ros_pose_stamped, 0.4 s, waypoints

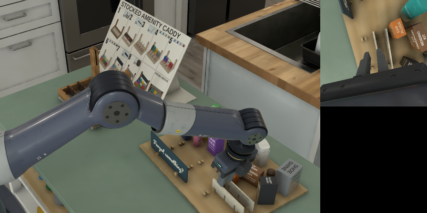R 649 -223 91, 1 25 -97, 100 -4 0, 17. Base. Camera -34 -794 963, 51 63 -59, 78 -62 0
pose: {position: {x: 0.6492, y: -0.2227, z: 0.0912}, orientation: {x: -0.714, y: -0.689, z: -0.090, w: 0.087}}
gripper: {position: 0.0171}
base: {forward: 0.0000, left: 0.0000, turn_left: 0.000}

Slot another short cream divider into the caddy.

pose: {position: {x: 0.6549, y: -0.2483, z: 0.0782}, orientation: {x: -0.737, y: -0.663, z: -0.099, w: 0.085}}
base: {forward: 0.0005, left: 0.0001, turn_left: -0.001}
